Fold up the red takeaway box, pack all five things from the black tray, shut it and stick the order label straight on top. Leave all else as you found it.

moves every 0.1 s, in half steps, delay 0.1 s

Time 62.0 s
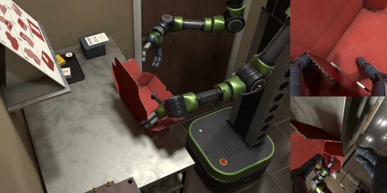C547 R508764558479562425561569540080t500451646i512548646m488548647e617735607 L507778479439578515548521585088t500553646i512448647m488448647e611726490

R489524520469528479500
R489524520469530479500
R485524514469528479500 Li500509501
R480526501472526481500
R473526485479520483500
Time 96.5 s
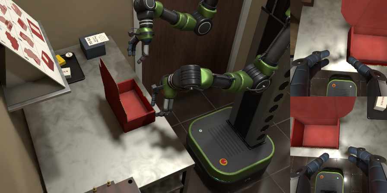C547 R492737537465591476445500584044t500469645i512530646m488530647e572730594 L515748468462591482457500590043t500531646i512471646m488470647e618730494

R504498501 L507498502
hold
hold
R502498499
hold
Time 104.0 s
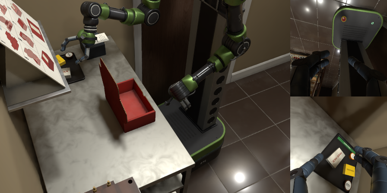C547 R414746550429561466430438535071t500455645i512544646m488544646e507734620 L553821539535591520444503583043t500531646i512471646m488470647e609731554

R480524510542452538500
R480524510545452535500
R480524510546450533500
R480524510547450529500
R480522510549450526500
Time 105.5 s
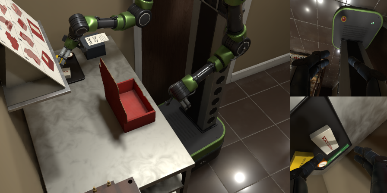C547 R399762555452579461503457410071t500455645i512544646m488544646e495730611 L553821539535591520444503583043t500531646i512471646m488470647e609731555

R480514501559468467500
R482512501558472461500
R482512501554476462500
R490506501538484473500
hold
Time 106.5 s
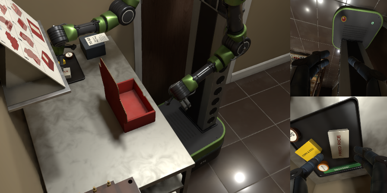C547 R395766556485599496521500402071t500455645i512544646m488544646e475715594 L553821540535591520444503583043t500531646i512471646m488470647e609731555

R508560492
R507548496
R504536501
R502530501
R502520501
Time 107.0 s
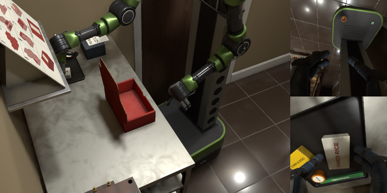C547 R396777555485599497521500402071t500455645i512544646m488544646e476715593 L553821539535591520444503583043t500531646i512471646m488470647e609731555

hold
hold
Rt500504500i500496500m500496500
Rt500505500i500495500m500495500
Rt500505500i500495500m500495500
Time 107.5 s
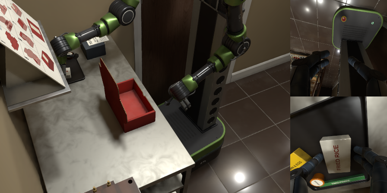C547 R396779555485599496521500402068t500457645i512542646m488542646e475715593 L553821539535591520444503583043t500531646i512471646m488470647e609731555

Rt500505500i500495500m500495500
Rt500505500i500495500m500495500
Rt500501500i500495500m500495500
Rt500499500i500495500m500495500
Rt500501500i500500501m500499500
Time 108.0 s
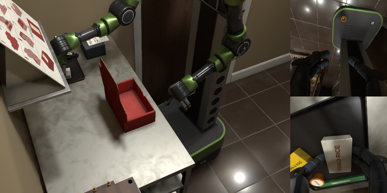C547 R396779555485599496521500402057t500462645i512536646m488535647e475715593 L553821539535591520444503583043t500531646i512471646m488470647e609731555

Rt500507500i500498500m500498500
Rt500513498i500494499m500495499
R501496502t500515497i500490498m500491498
R501478502t500513497i500489498m500490498
R501456502t500513498i500488498m500488498
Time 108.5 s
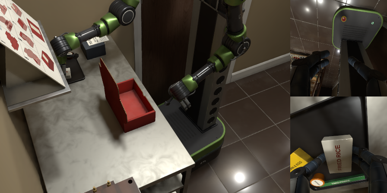C547 R396779555485599496521500402053t500465645i512535647m488535647e475715593 L553821539535591520444503583043t500531646i512471646m488470647e609731555

R502430501
R502418501
R502436499
hold
hold
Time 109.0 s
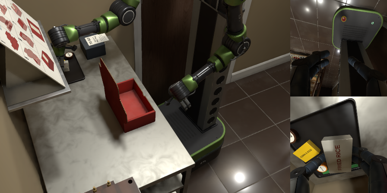C547 R396766555485599496521500402053t500465645i512535647m488535647e476715594 L553821540535591520444503583043t500531646i512471646m488470647e609731555

R501496502
hold
R509496502500496500500
R545490498499476504500
R588484497496454507500
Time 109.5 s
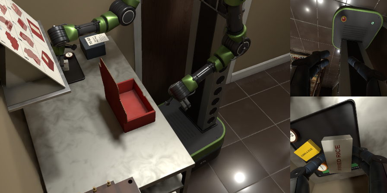C547 R396765555485599496522500403053t500465645i512535647m488535647e476715593 L553821539535591520444503583043t500531646i512471646m488470647e609731555

R621478496498440507500
R631476495499438504500
R632476491502442499500
R629480487503444497500
R628482483505444495500
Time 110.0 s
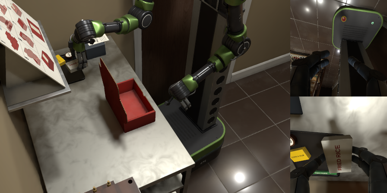C547 R422761553485598489561500421053t500465645i512535647m488535647e497729604 L553821540535591520444503583043t500531646i512471646m488470647e609731555

R627484480505444495500
R627484473503442497500
R625486466501440498500
R622488454499436498500
R616490445499436498500
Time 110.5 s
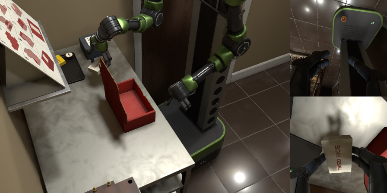C547 R450758547492599487589501454053t500465645i512535647m488535647e511734614 L553821539535591520444503583043t500531646i512471646m488470647e609731554

R608492431499436498500
R601494421499438498500
R591496407499440498500
R580498397498442499500
R564498387498444499500
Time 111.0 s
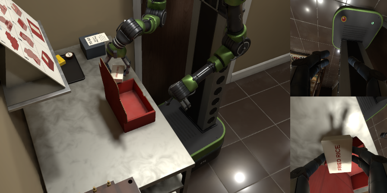C547 R472756530500599485600500500053t500465645i512535647m488535647e516735615 L553821539535591520444503583043t500531646i512471646m488470647e609731554

R555500381498446499500
R543504378499450498500
R534512381500456500500
R524538406498466501500
R514566436498478499500
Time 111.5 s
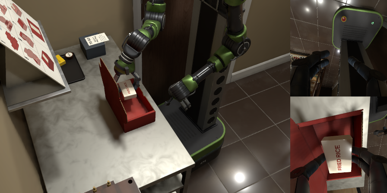C547 R483758505506599487593500537053t500465645i512535647m488535647e515731600 L553821539535591520444503583043t500531646i512471646m488470647e609731554

R507592471
R501600489
R500586500498500501500
R499562502
R499534502
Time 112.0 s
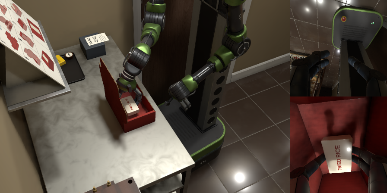C547 R484777498507599487590499544053t500465645i512535647m488535647e515730597 L553821539535591520444503583043t500531646i512471646m488470647e609731555

hold
hold
R501498504
hold
Rt500510499i500491499m500491499
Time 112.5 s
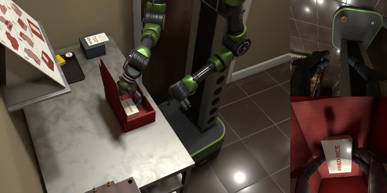C547 R484780498507599487590500544053t500465645i512535647m488535646e515730598 L553821539535591520444503583043t500531646i512471646m488470647e609731554

Rt500503500i500497500m500497500
Rt500499500i500501500m500501500
Rt500498500i500502500m500502500
R501500502t500497500i500503500m500503500
Rt500496500i500504500m500504500
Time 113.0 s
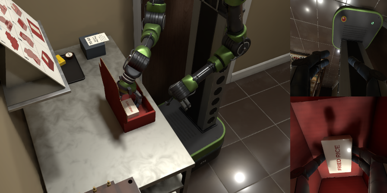C547 R484780499507599486590500544057t500462645i512537647m488536647e515730598 L553821539535591520444503583043t500531646i512471646m488470647e609731554

Rt500495500i500505500m500505500
hold
Rt500498500
hold
R501490502
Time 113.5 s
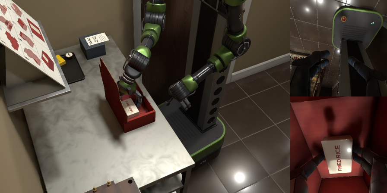C547 R484780498507599487590500544067t500457645i512541647m488541647e515730598 L553821539535591520444503583043t500531646i512471646m488470647e609731554

R501454502
R501412504t500504500i500496500m500496500
R498386515500504500500t500503500i500498500m500498500
R493388535500508500500t500507499i500494499m500494499
R484420571502518501500t500501500i500499500m500499500
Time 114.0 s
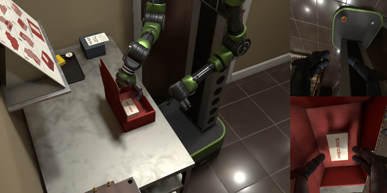C547 R484765500507599486590500543062t500460645i512539647m488539647e515730597 L553821539535591520444503583043t500531646i512471646m488470647e609731554

R476456602504526501500t500506499i500495499m500495499
R467482621506534500500t500500501i500499500m500499500
R458492626507536502500
R448496622507540502500
R439496616507542502500t500499500
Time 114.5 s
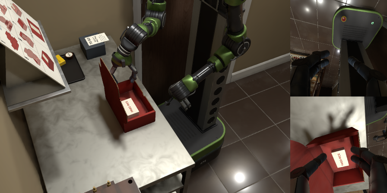C547 R477757521503599487597500523056t500463646i512536646m488536646e516733608 L553821539535591520444503583043t500531646i512471646m488470647e609731554

R426498609507546502500
R416500602509546504500
R405502592509548504500
R399504584509550504500
R392506575507552504500
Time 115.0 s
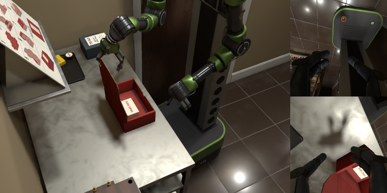C547 R460757544498600492599501489057t500462646i512536646m488536646e515735616 L553821539535591520444503583043t500531646i512471646m488470647e609731554

R388506568507552504500
R385508563509550504500
R384510561509550504500
R384512561509550504500
R386514562507552504500
